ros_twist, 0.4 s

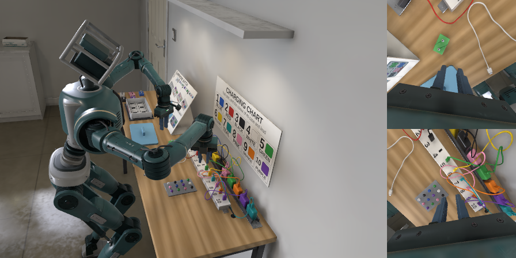R 473 -270 162, 12 14 -98, 91 -42 5, 21. L 386 127 124, 1 -2 -100, -79 -61 1, 26. Base. Camera 53 -1257 910, 30 82 -49, 95 -31 6

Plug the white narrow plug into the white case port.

right_twist: {linear: {x: -0.233, y: 0.168, z: -0.033}, angular: {x: -0.64, y: 0.48, z: -0.66}}
right_gripper: {position: 0.021}
left_twist: {linear: {x: 0.001, y: 0.037, z: 0.000}, angular: {x: 0.02, y: 0.02, z: 0.00}}
left_gripper: {position: 0.026}
cmd_vel: {linear: {x: 0.000, y: 0.000}, angular: {z: 0.000}}
